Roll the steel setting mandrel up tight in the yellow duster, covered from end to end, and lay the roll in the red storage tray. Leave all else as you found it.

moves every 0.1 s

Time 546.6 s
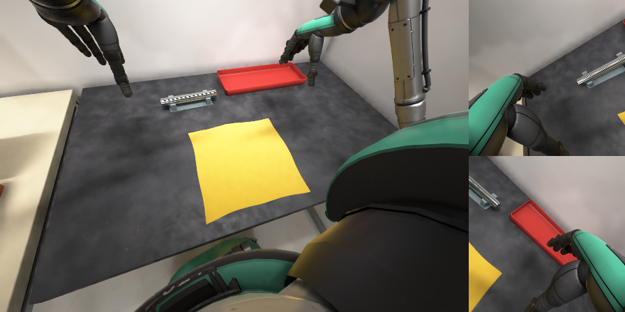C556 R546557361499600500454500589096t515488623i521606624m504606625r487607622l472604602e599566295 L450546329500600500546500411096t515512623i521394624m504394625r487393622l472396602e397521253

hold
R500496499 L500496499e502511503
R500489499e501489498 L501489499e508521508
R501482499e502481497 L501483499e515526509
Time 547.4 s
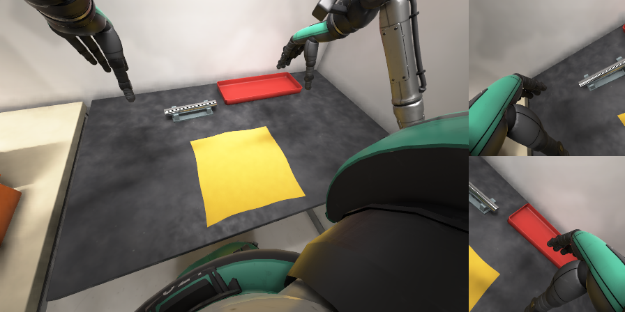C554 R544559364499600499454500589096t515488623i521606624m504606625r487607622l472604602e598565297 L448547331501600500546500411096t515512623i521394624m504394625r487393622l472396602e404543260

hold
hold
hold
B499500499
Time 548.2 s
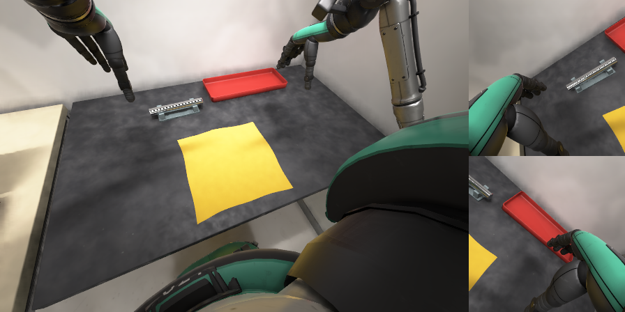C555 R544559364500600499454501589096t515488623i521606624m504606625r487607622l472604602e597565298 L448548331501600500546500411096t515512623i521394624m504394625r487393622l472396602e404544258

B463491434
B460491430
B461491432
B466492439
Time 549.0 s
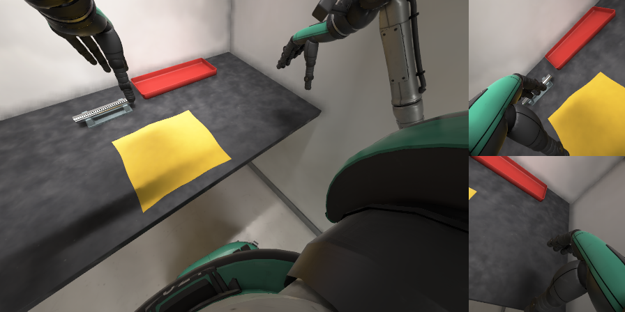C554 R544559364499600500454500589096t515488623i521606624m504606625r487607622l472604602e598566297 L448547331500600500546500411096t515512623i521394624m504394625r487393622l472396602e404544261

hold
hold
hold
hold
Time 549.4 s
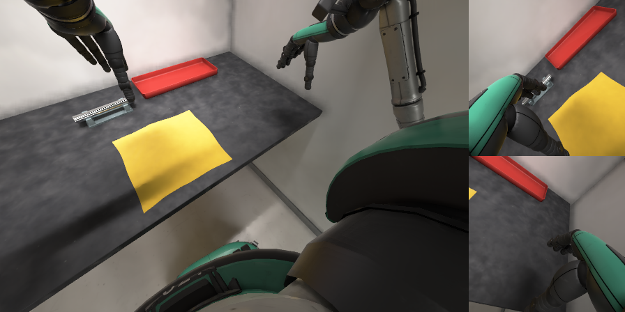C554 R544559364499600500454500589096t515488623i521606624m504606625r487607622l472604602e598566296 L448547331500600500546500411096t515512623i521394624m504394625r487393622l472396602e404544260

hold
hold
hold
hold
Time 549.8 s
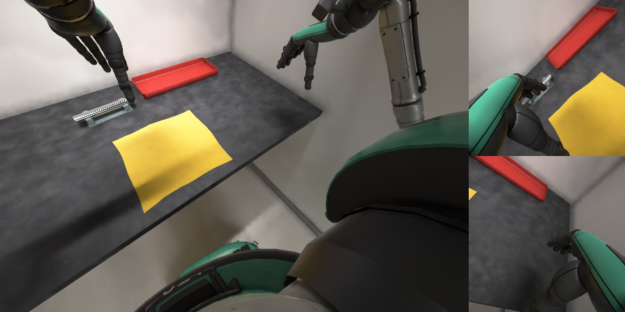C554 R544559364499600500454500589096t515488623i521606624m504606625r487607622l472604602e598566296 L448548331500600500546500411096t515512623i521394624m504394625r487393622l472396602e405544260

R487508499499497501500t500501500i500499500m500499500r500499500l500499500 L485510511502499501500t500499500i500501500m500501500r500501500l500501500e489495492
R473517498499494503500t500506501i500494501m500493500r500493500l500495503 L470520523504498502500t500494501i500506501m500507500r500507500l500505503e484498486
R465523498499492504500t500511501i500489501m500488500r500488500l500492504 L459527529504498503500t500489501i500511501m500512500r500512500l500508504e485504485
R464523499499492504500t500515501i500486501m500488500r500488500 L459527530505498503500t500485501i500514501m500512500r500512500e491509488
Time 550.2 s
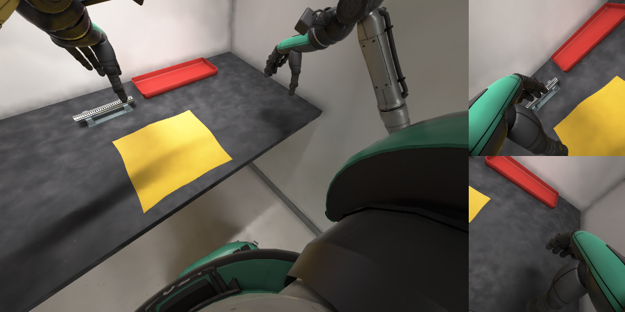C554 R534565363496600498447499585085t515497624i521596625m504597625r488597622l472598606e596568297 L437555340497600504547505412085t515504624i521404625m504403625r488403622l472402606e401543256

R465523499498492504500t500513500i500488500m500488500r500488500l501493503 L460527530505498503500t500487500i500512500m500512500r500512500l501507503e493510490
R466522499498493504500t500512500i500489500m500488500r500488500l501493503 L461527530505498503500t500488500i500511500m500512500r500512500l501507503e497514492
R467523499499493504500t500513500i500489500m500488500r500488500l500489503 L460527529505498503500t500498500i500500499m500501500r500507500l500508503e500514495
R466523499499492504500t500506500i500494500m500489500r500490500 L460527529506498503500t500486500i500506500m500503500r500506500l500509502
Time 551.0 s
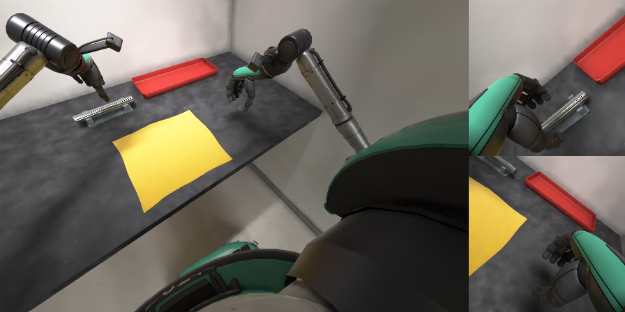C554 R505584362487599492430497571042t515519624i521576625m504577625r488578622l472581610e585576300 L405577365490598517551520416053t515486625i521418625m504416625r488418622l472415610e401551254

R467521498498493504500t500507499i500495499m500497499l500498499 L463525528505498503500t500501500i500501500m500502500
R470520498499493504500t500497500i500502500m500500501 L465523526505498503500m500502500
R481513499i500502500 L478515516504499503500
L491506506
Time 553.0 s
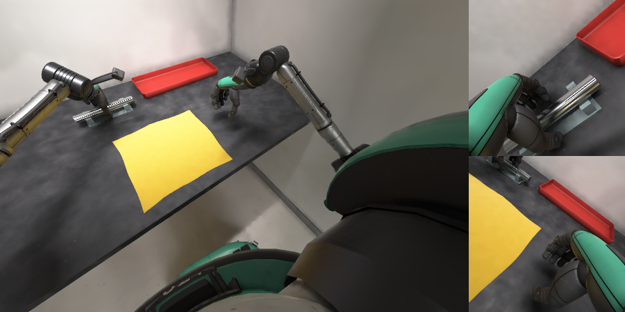C554 R495590362484598489425495566045t515517624i521577625m504577626r488578622l472580609e579579301 L394601372491599513555516418054t515488625i521419625m504419625r488418622l472416609e409555259

hold
hold
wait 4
L500499499
hold
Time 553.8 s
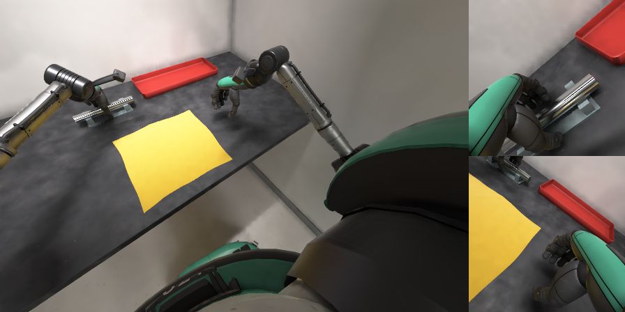C554 R495590362484598489425495566045t515517624i521577625m504577626r488578622l472580609e579579301 L394601372491599513555516418054t515488625i521419625m504419625r488418622l472416609e409555259

L500500499
hold
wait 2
Lt500494500i500506500m500505500r500506500l500505500
Lt500489500i500511500m500511500r500511500l500511500
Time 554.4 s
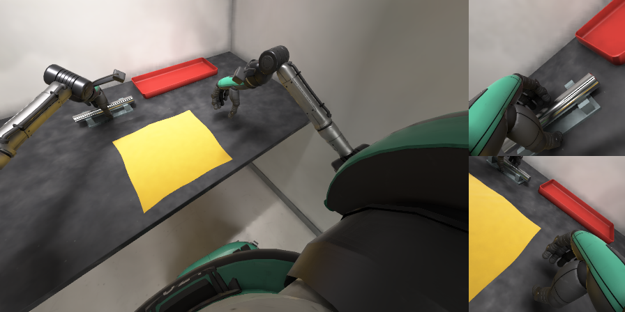C554 R495590362484598489425495566045t515517624i521577625m504577626r488578622l472580609e579579301 L394601372491599513555516418048t515485625i521422625m504421625r488421622l472419609e409555259

Lt500488500i500512500m500512500r500512500l500512500
Lt500496500i500512500m500512500r500512500l500511500
Lt500501499i500512500m500512500r500512500l500512500
Lt500497499i500501500m500499500r500504500l500505500
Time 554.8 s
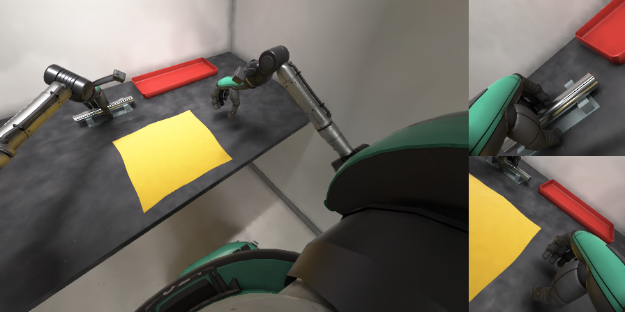C554 R495590362484598489425495566045t515517624i521577625m504577626r488578622l472580609e579580301 L394601372491599513555516418031t515483625i521437626m504437625r488437622l472435609e409555259

Lt501489498i500499499m500497499
Lt501481497i500502498m500498499r500498500
Lt502475494i500507497m500503498
L499499501500500500500t502477495
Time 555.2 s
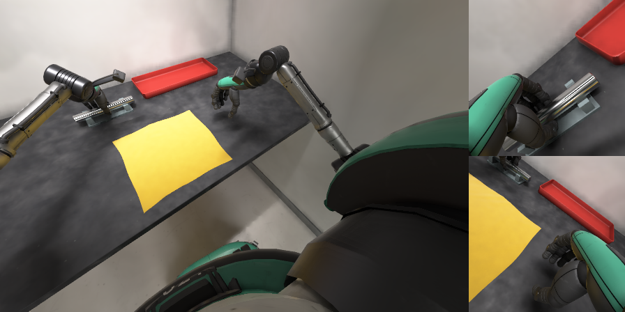C554 R495590362484598489425495566045t515517624i521577625m504577626r488578622l472580609e579579301 L394602372491599513555516418018t516469622i521436624m504435624r488436622l472434609e409555259

Lt501485496i499510498m500505499r500504500l500503500
Lt501487497m500504500
Li499509498m500504500l500503500
Lt501485496i500511497m500505499r500504499l500503500
Lm500505499l500503500
Lt501484495i500511497m500505499l500503500
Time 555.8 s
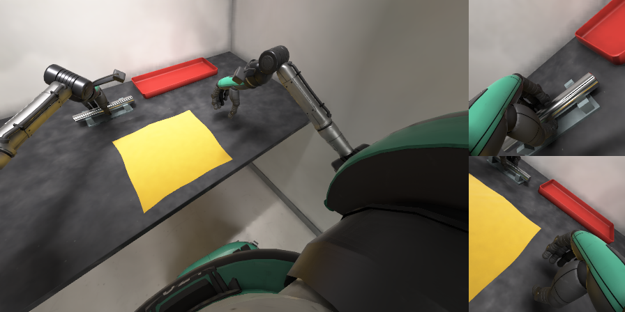C554 R495590362484598489425495566045t515517624i521577625m504577626r488578622l472580609e579579301 L394602372491599513555516418015t516468623i521438625m504438624r487439622l472439609e409555259

Lt501483494i499511497
Lt501482494i499511497m500505499
Ll501502499
L501498499
hold
Li500511496l500501500
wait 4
L501494499
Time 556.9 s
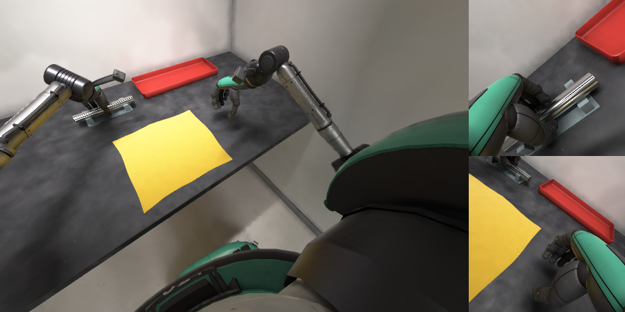C555 R495590362484598489425495566045t515517624i521577625m504577626r488578622l472580609e579579300 L394602372491599513555516418014t516468623i521439625m504439625r487439622l472440609e409555259

L502487498
L505478497m501505497
L508470494500500500500
L516467489
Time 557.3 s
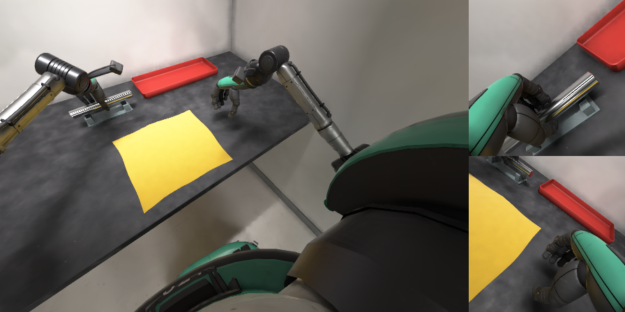C555 R495590362484598489425495566045t515517624i521577625m504577626r488578622l472580609e579579300 L396594370491599513555515418014t516468623i521439625m504440624r487440622l472440609e407554258

L524470483498501499500
L535479478498501498500
L543488472497501498500e490505488
L548494469497501498500e492506489
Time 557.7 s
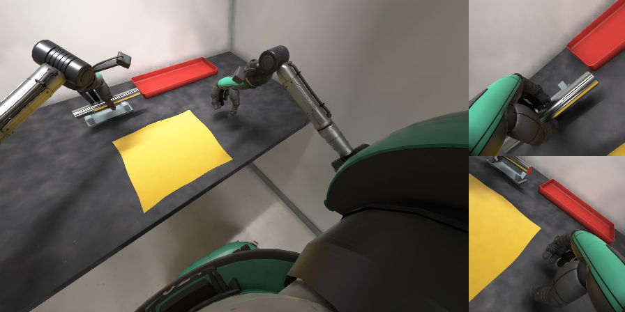C555 R495590362484598489425495566045t515517624i521577625m504577626r488578622l472580609e579579300 L410587361493599511554513417014t516468623i521439625m504440624r487440622l472440609e403555254

L550496468496501498500e496507491
L550497467496501498500e499508494
L550497467496502498500e501508497
L550498467496502498500e503508499
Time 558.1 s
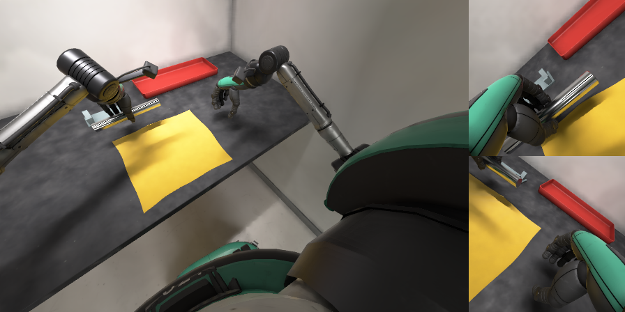C555 R495590362484598489425495566045t515517624i521577625m504577626r488578622l472580609e579579300 L430587347496600507553508416014t516468623i521439625m504440624r487440622l472441609e402558251

L550497468496501498500e506507502
L549498469496501498500e509507503
L547501470496501498500e510508504
L544506472497501498500e511510504
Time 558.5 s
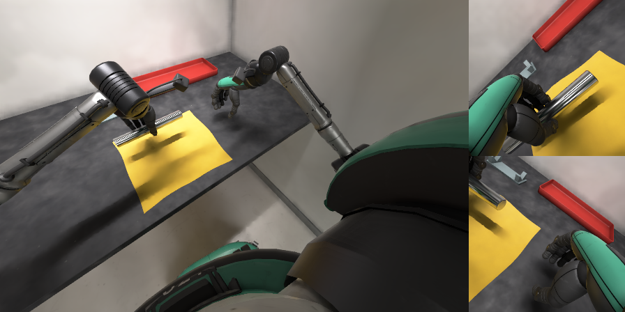C554 R495590362484598489425495566045t515517624i521577625m504577626r488578622l472580609e579579301 L449588335498600503552503415014t516468623i521439625m504440624r487440622l472441609e405562251

L540512474497501498500e512512503
L530511481t499482494m500505498l501501500e510510502
L515504490e505505502
Le501501501
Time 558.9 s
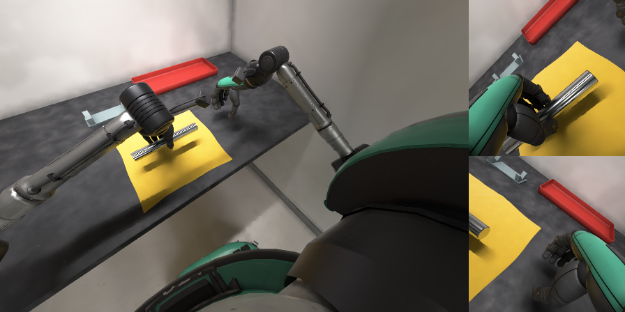C555 R495590362484598489425495566045t515517624i521577625m504577626r488578622l472580609e579579300 L459592328500600501552501414013t516468623i521439625m504440624r487440622l473441609e408565252

hold
hold
L501498499499500500500
hold
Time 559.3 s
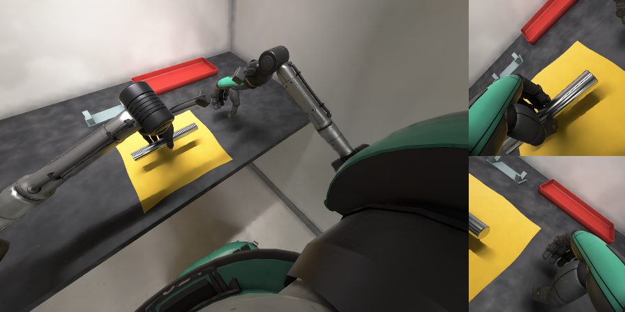C554 R495590362484598489425495566045t515517624i521577625m504577626r488578622l472580609e579579300 L459592328500600500551500414013t516468623i521439625m504440624r487440622l473441609e408566252

L500504499500501500500
L500515500500504500500
L500523499500505500500
L500522500m500506497r501501500l499501500
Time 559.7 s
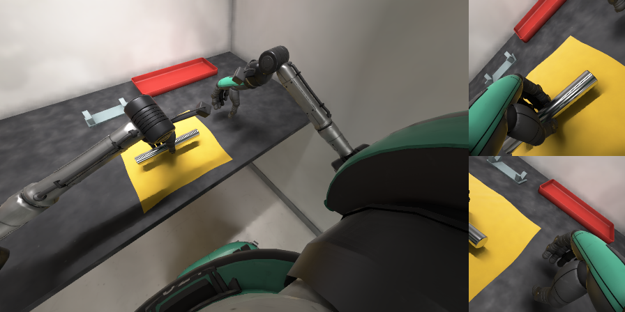C554 R495590362484598489425495566045t515517624i521577625m504577626r488578622l472580609e579579300 L459599328500600500547500412013t516468623i521439625m504440624r487440622l473441609e408568250

L500517500
L500512499
L500507499
hold
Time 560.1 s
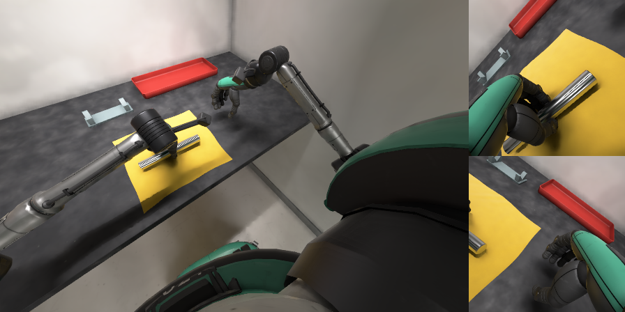C554 R495590362484598489425495566045t515517624i521577625m504577626r488578622l472580609e579579300 L459604328500600500547500412013t516468623i521439625m504440624r488439622l472441610e408570248

hold
Lt501482494i499512497m500506499r500504498l501502499
hold
hold
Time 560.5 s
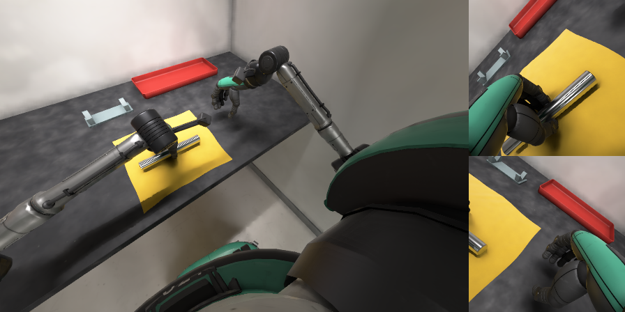C554 R495590362484598489425495566045t515517624i521577625m504577626r488578622l472580609e579579300 L459604328500600500547500412013t516468624i521439626m504441625r488441621l472442609e408570248

Lt501480494i500513496m501506498r500502499
L500499499
L500501499
L501502499t501479493i499514496m500507498
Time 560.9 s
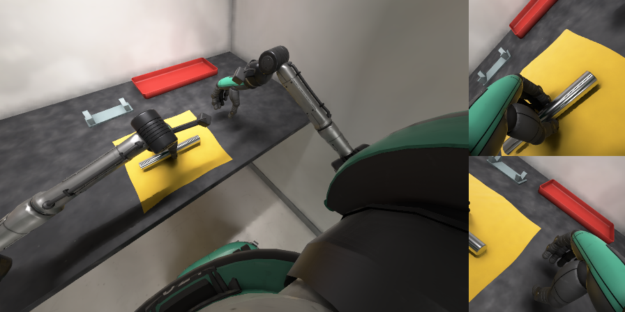C554 R495590362484598489425495566045t515517624i521577625m504577626r488578622l472580609e579580301 L459604329500600501547501412013t517469624i522440626m504441625r488440621l472442609e408570248

hold
hold
hold
L500500500i499514495m500507497l500499500
L500497499t500486495i499507497m500501498r500497500l500495501
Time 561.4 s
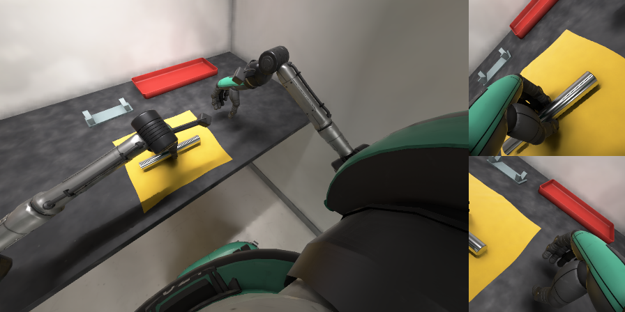C554 R495590362484598489425495566045t515517624i521577625m504577626r488578622l472580609e579580301 L459604329500600501547501412013t517469624i521440626m504442626r488440621l472442609e408570248

L500496499t499502499i500493499m500490499r500494500l499487501e498496503
R499499497 L500494500t499514500i500484499m500487499r500489500l500482501e498495503
R495501483 L500484500t499516501i500484500m500484500r500485500l500487500
R491504467500499500500 L500476497t499513500i500488499m500488500r500488500l501490499
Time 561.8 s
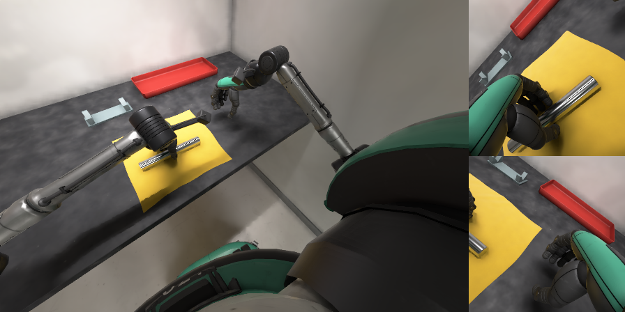C555 R495590359484598489425495566045t515517624i521577625m504577626r488578622l472580609e579580300 L459601328500600500547500412037t515479624i521426625m504428625r488429621l472425610e407568249

R489507458 L498477487501501498500t500505500i500496500m500494500
R488507457 L494483477503502496500t500501500
R488506457 L489491463505504494500i500501500
R487506457 L486497453506505493500i500501500
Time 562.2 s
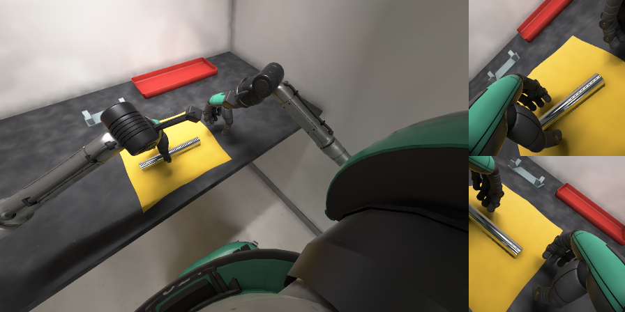C555 R490593343483598489425494565045t515517624i521577625m504577626r488578622l472580609e582583293 L456594320505600504545502411047t515484624i521422625m504422625r488422621l473420609e401568242

R488506457 L485501447507506492500e465499436
R489505459500499500500 L487502449507505492500e469492434
R493503474 L492502466504504495500
R497501490
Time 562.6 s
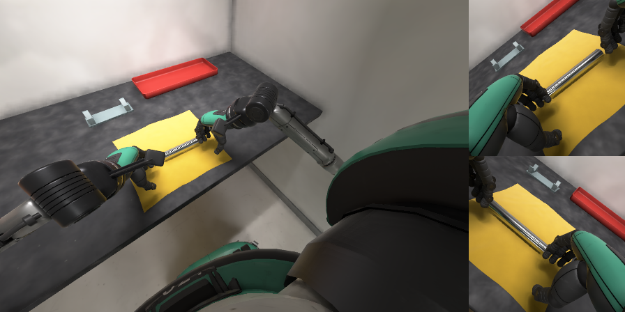C554 R486595328483598490424494565045t515517624i521577625m504577626r488578622l472580609e583586288 L452595302515598513539506408047t515484624i521422625m504422625r488422621l473420609e389567219

hold
R501501502
hold
hold
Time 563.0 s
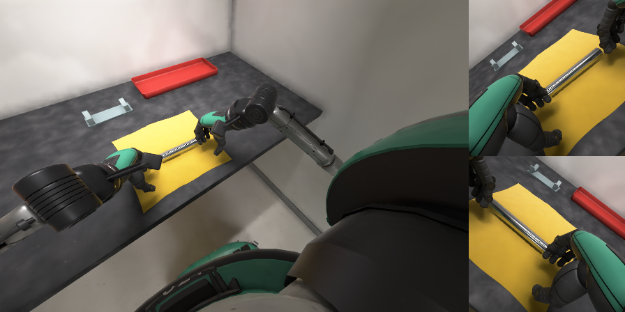C555 R486595327483598489424494565045t515517624i521577625m504577626r488578622l472580609e583586287 L452595302515598512538506408047t515484624i521422625m504422625r488422621l473420609e389567218

R500499499
R500499499 L499500499
hold
hold
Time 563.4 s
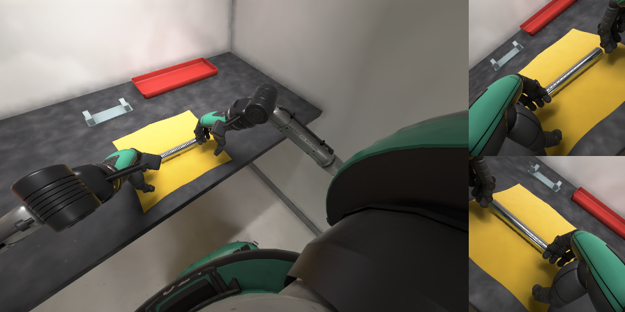C554 R486595327483598489424494565045t515517624i521577625m504577626r488578622l472580609e583586287 L451595301515598512538506408047t515484624i521422625m504422625r488422621l473420609e389566218

hold
R500513501 L500513501
R500525502500499500500e502505489 L500526502500499499500
R500529502 L500528501
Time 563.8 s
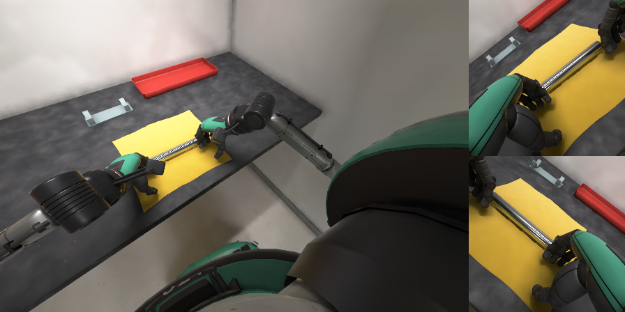C554 R486601328484598489423495564045t515517624i521577625m504577626r488578622l472580609e584587285 L451601302516598512539505408047t515484624i521422625m504422625r488422621l473420609e389568217

R500521501 L500521500
R500511501 L500511500
hold
R500508500t500499501m500500499
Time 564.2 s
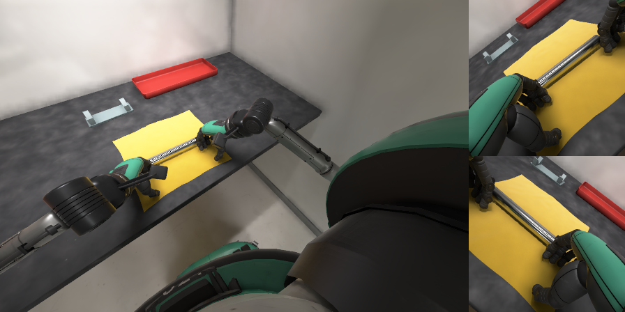C554 R485604329483598489424494564045t515517624i521577625m504577626r488578622l472580609e584588285 L451604302516598512539505408045t515482624i521422625m504422625r488422621l473420609e390569216

L499506502
L499506502500500501500
L499506501
R499507501t500503500i500496500m500496500r500495500l500493500 Lt500496500i500505500m500505500r500505500l500506500
R499504501 L499504501
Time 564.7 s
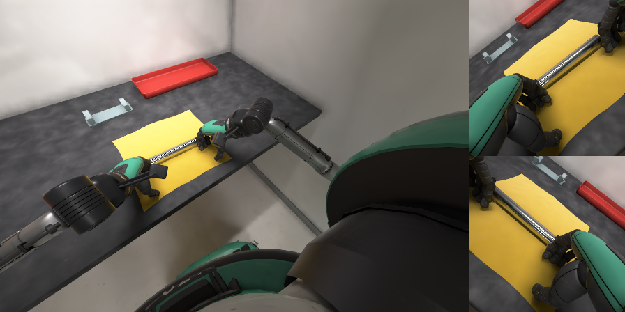C554 R485603328484598489423495564044t515518624i521577625m504576625r488577622l472578609e584588285 L451604302516598512539505408045t515483624i521424625m504423625r488423621l473422609e390569216

R498502502i500496500r500495500l500494500 L499503503i500505500r500505500l500506500
R496502503t500503500i500496500m500496500r500495500l500494500 L498503505t500496500i500505500m500505500r500505500l500505500
R495502504t500504500i500496500r500495500l500495500 L497503506r500505500l500505500
R495502504500500500500i500496500m500496500r500495500l500495500 L497503505t500496500i500505500m500505500r500504500l500505500
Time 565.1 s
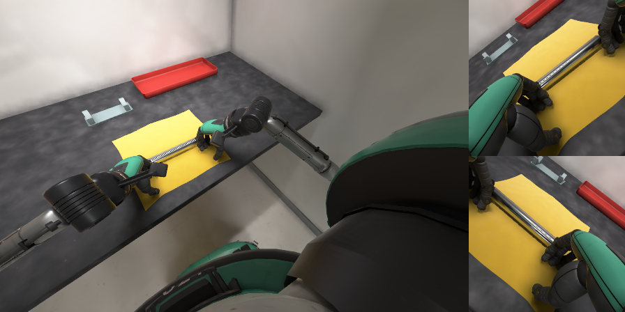C554 R485603329484598489423495564038t516518624i521571625m504571625r488570622l472570609e583588285 L451604303516598512539505408036t516481624i521430625m504430625r488430621l473429609e390569216

R495502504i500496500m500496500r500495500l500495500 L497503505t499496500i500504500m500505500r500504500l500505500
R496502504t499504500i500496500m500496500r500495500l500495500 L497503506t499495500i500505500r500504500l500505500
R496502504t499505500i500496500m500496500r500495500l501495500 L497503506i500505500m500504500r500504500l500505500
R496502504i500496500m500496500r500495500l501495500 L497503505t499495500i500505500m500504500r500504500l500505500
